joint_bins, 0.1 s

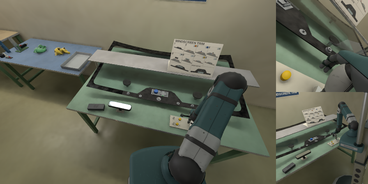R joints 40 57 120 -35 -6, 432 -293 880, -4 -6 -100, 82 -57 0, 72, tips 15 3 124, 24 91 126, 6 90 125. Torso joints 802. Base. Camera 17 169 1749, 64 -3 -77, -5 -100 0

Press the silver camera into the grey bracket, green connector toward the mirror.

133 129 128 126 128 192 128 128 128 128 128 128 128 128 128 128 128 128 128
